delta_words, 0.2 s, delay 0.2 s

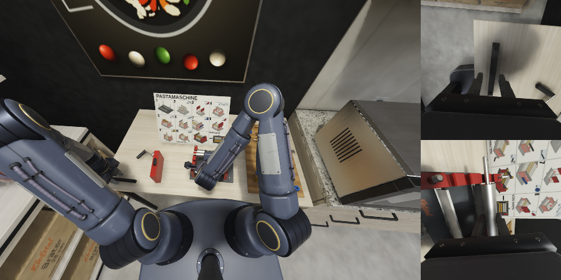R 0 638 347, 6 64 76, 5 -77 64, 24. L -470 699 250, 0 100 0, 10 0 100, 36. Base. Head -3 55. Camera 1595, 0 82 57, 100 0 0

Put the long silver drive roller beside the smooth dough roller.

R down 9 tipaway 0 close 24 L right 0 B500500500 E500500
